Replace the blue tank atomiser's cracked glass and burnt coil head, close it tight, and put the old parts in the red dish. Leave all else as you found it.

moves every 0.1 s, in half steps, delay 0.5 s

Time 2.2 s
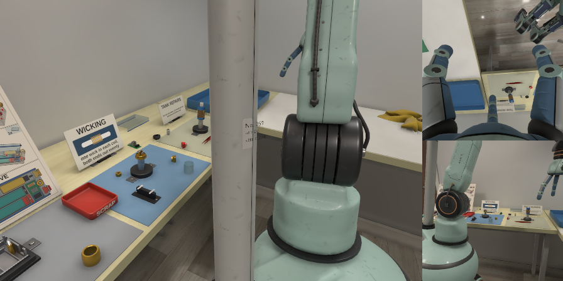C526 R579536465501600500412501452142t500418647i571541647m429541647e546456385

hold
B499499505
B497496518
B495492536
B492489551
B491487561
B490486564
B491487563
B492489554
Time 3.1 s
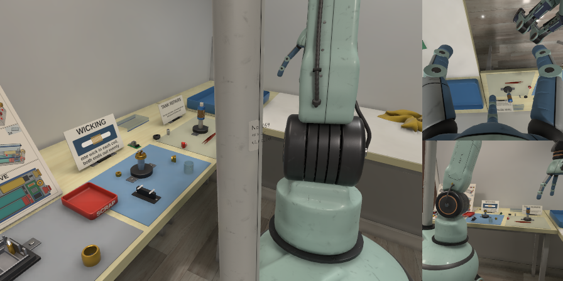C526 R577536466501600500414501449142t500418647i571541647m429541647e547456385

B494491540
B497495524
hold
hold
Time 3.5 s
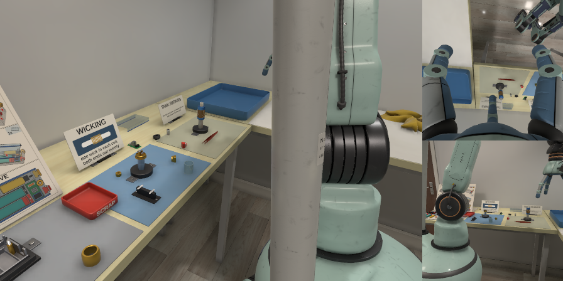C526 R564536469501600500425501434142t500418647i571541647m429541647e549456385

hold
hold
hold
hold
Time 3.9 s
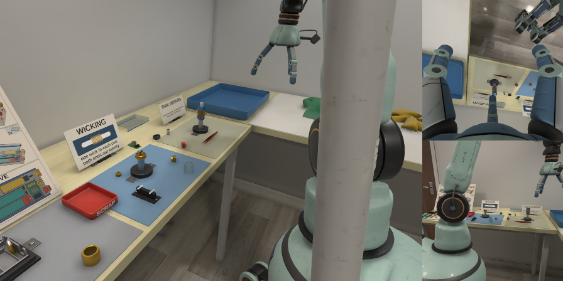C526 R557536471501600500433501426142t500418647i571541647m429541647e551456385

R486490502500534500500t500503500i497498500m503498500
R473482506500570500500t500512500i490494500m510494500
R463488508498586500500i490494500m510494500
R455498509498594500500t500510500i491495500m509495500
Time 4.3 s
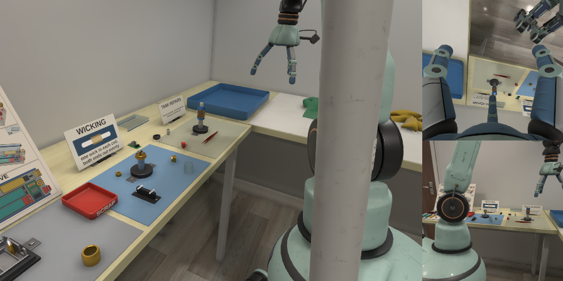C526 R557536471501600500432501426142t500418647i571541647m429541647e551456385

R449504512500600500500t500507499i491495499m509495499
R449508510500602500500t500506500i491495500m509495500
R451512510498602500500t500505500i490495500m510495500
R453512509498600500500t500506500i490494500m510494500
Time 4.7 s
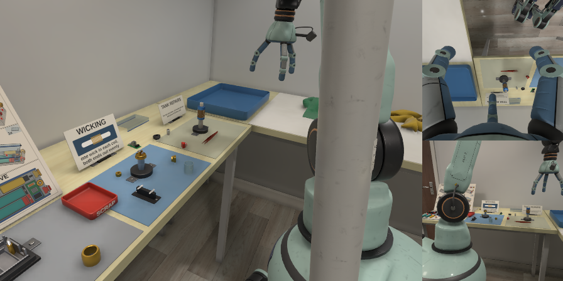C526 R552534472501600500408501461128t500428647i562536647m438536647e550457386

R453514509500600500500t500507500i490494500m510494500
R453514509500600500500t500508500i490494500m510494500
R453514509500600500500t500508500i490494500m510494500
R453516509500602500500t500508500i490494500m510494500
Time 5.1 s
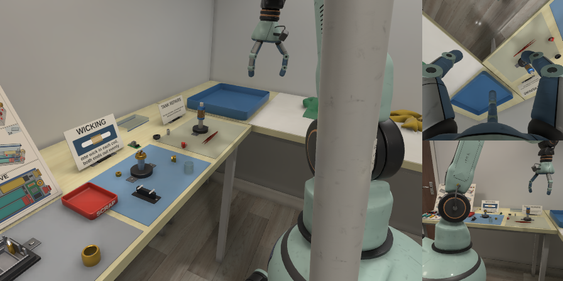C526 R542535474501600500403501526109t500435647i554531647m446531647e548458388

R453518509500600500500t500509500i490494500m510494500
R453518509500598500500t500508500i489494500m511494500
R455520509500600500500t500512500i494497500m506497500
R455520509500602500500t500512500i495497500m505497500
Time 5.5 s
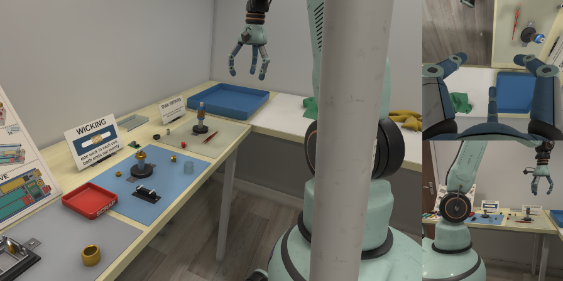C526 R531538476501600499447501585086t500443647i542524647m458524647e546460391

R455520509500600500500t500512500i497498500m503498500
R455520509500598500500t500502500
R455522509500600500500t500510497i484491494m516491494
R455524509500602500500t500505500i499500500m501500500
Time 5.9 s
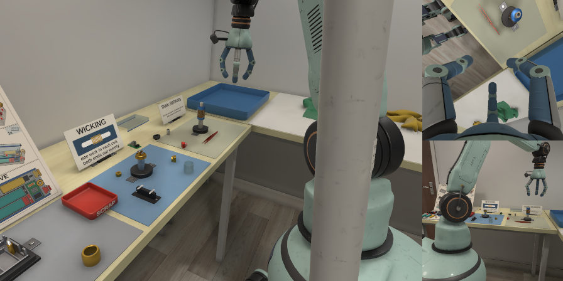C526 R521542478500600499520501598062t500454647i530518647m470517647e543462395

R457522509500600500500t500513497i487493495m513493495
R457526509500602500500t500500501i507504502m493504502
R457528509500600500500
R460530506500600498500
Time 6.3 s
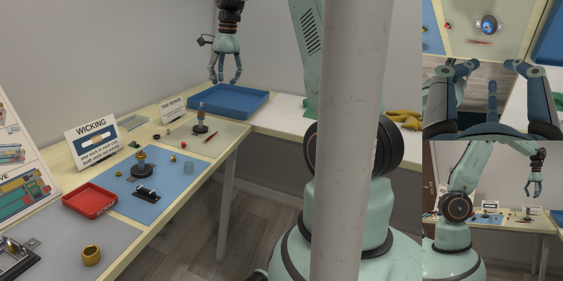C526 R511546480500600499582500557048t500464647i527515647m473515647e539465399

R464534506500600498500
R473538506500592500500
R484536502500560500500
R496528501500524500500
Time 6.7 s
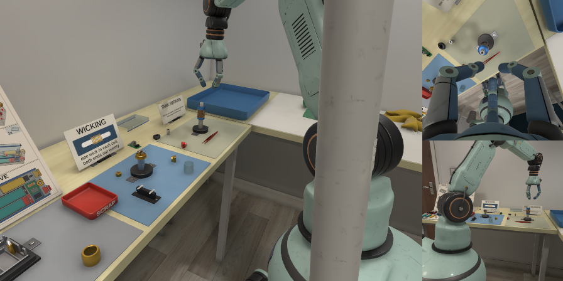C526 R500553482500600500597500476037t500472646i522513645m478513645e534470405

R500516500500506500500
hold
hold
hold
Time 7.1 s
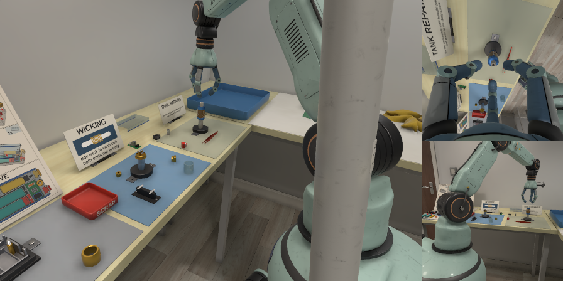C526 R494560483500600500566500425044t500470646i526515646m474515646e531473408

R503518495
R507536491
R505540493
R502530498
R500518500
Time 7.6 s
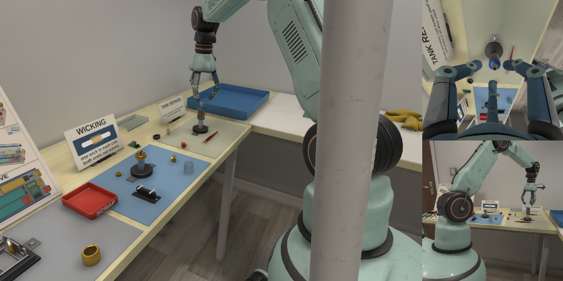C526 R494562483500600500562500421044t500470646i526515646m474515646e530474409

hold
hold
hold
Rt500504500i497498500m503498500
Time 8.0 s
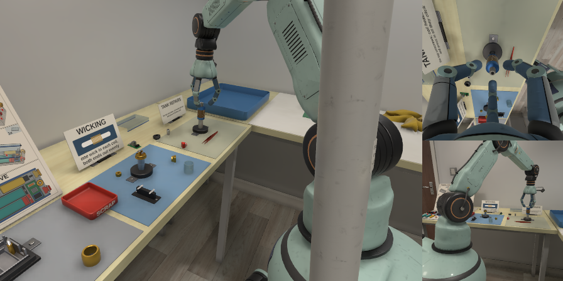C526 R495569482500600500562500422044t500470646i526515646m474515646e530475409

hold
Rt500504500i497498500m503498500
Rt500504500i497498500m503498500
Rt500504500i497498500m503498500
Rt500504500i497498500m503498500
Rt500504500i497498500m504498500
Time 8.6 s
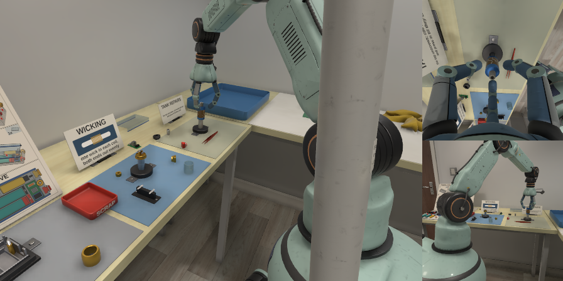C526 R495571482500600500562500422043t500470646i526515646m474515646e530475410

Rt500504500i497498500
Rt500504500i496498500m504498500
Rt500499500m499500500
Ri496498500m499500500
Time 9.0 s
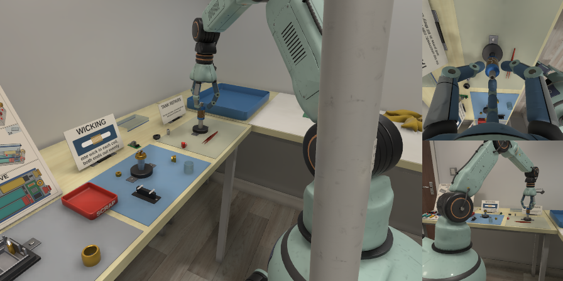C526 R495571482500600500562500422033t500476646i522513646m478512646e530475410

Rt500503499i497499499m504498499
Rt500511496i490494495m512493495
Rt500512496i489494494m514492494
R500500500502494500500t500512495i487493493m514492493
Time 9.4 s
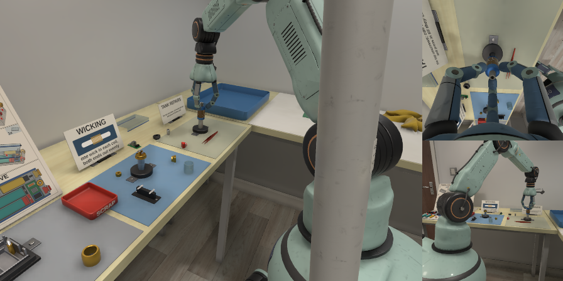C526 R495571482500600500562500422025t500480647i518510646m481511647e530475410

R500500500502484500500i486492492m515491492
R500500500500468500500t500512495
R500500500500450500500
R500500500500428502500i487492493
R500500500500406502500
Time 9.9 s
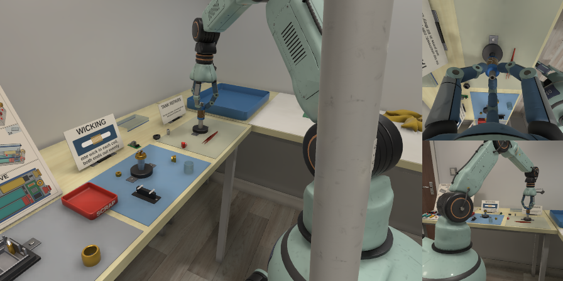C526 R495571482500600500562500422023t500481646i516509646m482511646e530475410

R500500500500392500500t500512494i486491492m516492491
R500500500502388500500t500514493i484490491m518491490
R502500500502388500500t500516492i482489489m520490489
R502500500500388500500t500517492i482488489m521490489
